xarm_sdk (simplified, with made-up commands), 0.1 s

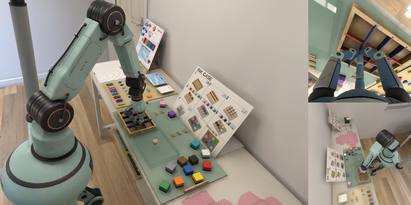R 371 132 43, 5 -6 -100, 2 100 -6, 0, tips 0 -9 147, 6 4 146, -6 5 146. Base. Camera 12 -705 836, 38 71 -59, 90 -44 4
arm.set_servo_cartesian([370.8, 132.1, 42.7, -176.5, 2.9, 179.1])
arm.set_gripper_position(0)
arm.move_thumb(0.0, -9.3, 146.6)
arm.move_index(6.0, 4.4, 146.2)
arm.move_middle(-5.5, 4.6, 146.0)
base.move(0.0, 0.0, 0.0)

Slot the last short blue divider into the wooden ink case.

arm.set_servo_cartesian([369.8, 131.9, 39.7, -176.5, 2.9, 179.1])
arm.set_gripper_position(8)
arm.move_thumb(0.0, 4.7, 138.9)
arm.move_index(-9.2, -5.5, 136.0)
arm.move_middle(9.3, -5.5, 135.9)
base.move(-0.1, 0.0, 0.0)
